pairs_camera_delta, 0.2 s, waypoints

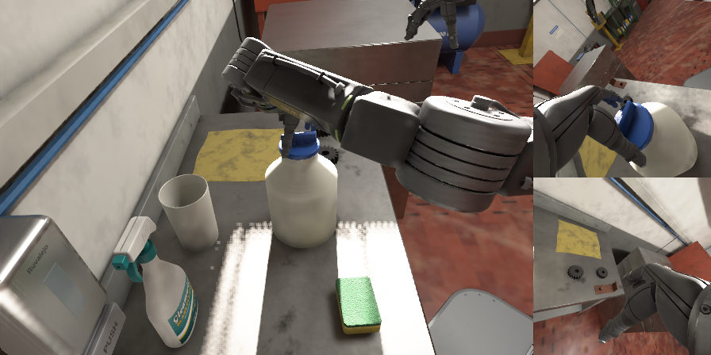R 342 -288 726, 11 76 65, -65 -43 62, 81, tips 13 -10 103, 18 89 104, 3 90 105, -11 90 102, -24 88 86. L 62 -75 669, 11 76 65, -54 59 -60, 81, tips 13 12 103, 20 -89 104, 5 -89 105, -8 -34 52, -19 -33 48. Camera 622, -11 -76 -65

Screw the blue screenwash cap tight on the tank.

R: position x=+0 y=+0 z=+0 rotation rx=+0.0 ry=+0.0 rz=+0.1 | L: position x=+0 y=-3 z=-3 rotation rx=-2.1 ry=-14.0 rz=-12.2 thumb thumb_x=+0 thumb_y=-1 thumb_z=+1 index index_x=+0 index_y=+0 index_z=+0 middle middle_x=+0 middle_y=+0 middle_z=+0 ring ring_x=+0 ring_y=+0 ring_z=+2 little little_x=+0 little_y=+0 little_z=+0
